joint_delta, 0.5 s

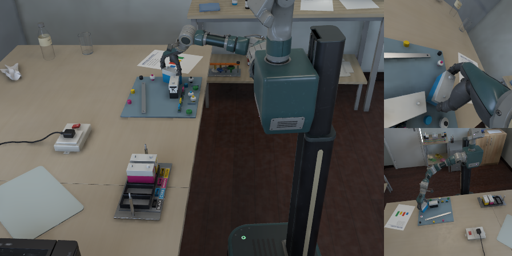R joints -22 68 34 87 52 -65 28, 420 -649 826, 0 0 -100, 75 -66 0, 88, tips 14 -5 124, 24 98 125, 7 99 125, -10 40 66, -22 39 59. Torso joints 603. Base. Camera 299 1198 1768, 2 -82 -57, -100 1 -5

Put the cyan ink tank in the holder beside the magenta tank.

R500500499500500500500481t501535500i499481502m499483500r500500497l501500498 B500500500
